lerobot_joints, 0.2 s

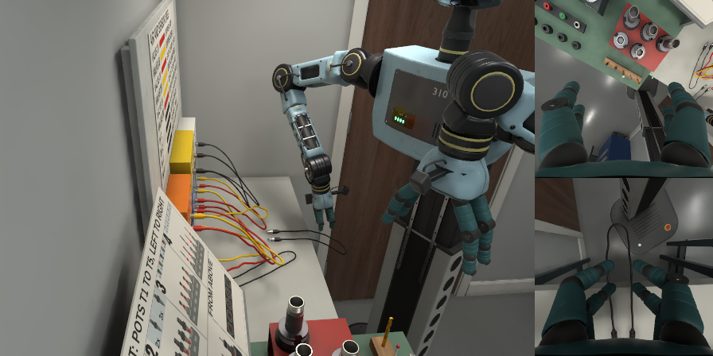R joints 22 75 -98 126 34 -48 12, 110 -252 861, -18 11 -98, 52 85 0, 23, tips 19 -20 131, 19 19 131, -19 19 131, -19 -19 131. L joints 91 53 -65 96 -86 116 -46, 472 270 1305, 0 0 -100, 0 -100 0, 112, tips 19 66 131, 19 -66 131, -19 -66 131, -19 66 131. Torso joints 889. Base. Camera 952 484 1646, -54 -68 -49, -80 60 5
{"right_j1.pos": 21.9, "right_j2.pos": 75.3, "right_j3.pos": -97.8, "right_j4.pos": 126.2, "right_j5.pos": 33.9, "right_j6.pos": -47.9, "right_j7.pos": 11.8, "right_grip.pos": 20, "right_thumb_x.pos": 18.7, "right_thumb_y.pos": -19.8, "right_thumb_z.pos": 131.1, "right_index_x.pos": 18.6, "right_index_y.pos": 19.0, "right_index_z.pos": 131.0, "right_middle_x.pos": -18.6, "right_middle_y.pos": 19.3, "right_middle_z.pos": 131.3, "right_ring_x.pos": -18.6, "right_ring_y.pos": -19.4, "right_ring_z.pos": 131.3, "left_j1.pos": 91.3, "left_j2.pos": 53.4, "left_j3.pos": -65.2, "left_j4.pos": 96.4, "left_j5.pos": -86.0, "left_j6.pos": 115.5, "left_j7.pos": -45.9, "left_grip.pos": 100, "left_thumb_x.pos": 18.6, "left_thumb_y.pos": 66.1, "left_thumb_z.pos": 131.0, "left_index_x.pos": 18.6, "left_index_y.pos": -66.1, "left_index_z.pos": 131.0, "left_middle_x.pos": -18.6, "left_middle_y.pos": -66.1, "left_middle_z.pos": 131.0, "left_ring_x.pos": -18.6, "left_ring_y.pos": 66.1, "left_ring_z.pos": 131.0, "t1.pos": 888.7, "forward.pos": 0.0, "left.pos": 0.0, "turn_left.pos": 0.0}

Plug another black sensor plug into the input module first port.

{"right_j1.pos": 26.3, "right_j2.pos": 76.8, "right_j3.pos": -94.3, "right_j4.pos": 123.7, "right_j5.pos": 39.0, "right_j6.pos": -49.1, "right_j7.pos": 6.6, "right_grip.pos": 22, "right_thumb_x.pos": 18.7, "right_thumb_y.pos": -20.6, "right_thumb_z.pos": 131.0, "right_index_x.pos": 18.6, "right_index_y.pos": 20.3, "right_index_z.pos": 130.9, "right_middle_x.pos": -18.6, "right_middle_y.pos": 20.9, "right_middle_z.pos": 131.2, "right_ring_x.pos": -18.6, "right_ring_y.pos": -21.0, "right_ring_z.pos": 131.2, "left_j1.pos": 91.3, "left_j2.pos": 53.5, "left_j3.pos": -65.2, "left_j4.pos": 96.6, "left_j5.pos": -85.9, "left_j6.pos": 115.6, "left_j7.pos": -45.8, "left_grip.pos": 100, "left_thumb_x.pos": 18.6, "left_thumb_y.pos": 66.1, "left_thumb_z.pos": 131.0, "left_index_x.pos": 18.6, "left_index_y.pos": -66.1, "left_index_z.pos": 131.0, "left_middle_x.pos": -18.6, "left_middle_y.pos": -66.1, "left_middle_z.pos": 131.0, "left_ring_x.pos": -18.6, "left_ring_y.pos": 66.2, "left_ring_z.pos": 131.0, "t1.pos": 888.7, "forward.pos": 0.1, "left.pos": -0.1, "turn_left.pos": 0.0}
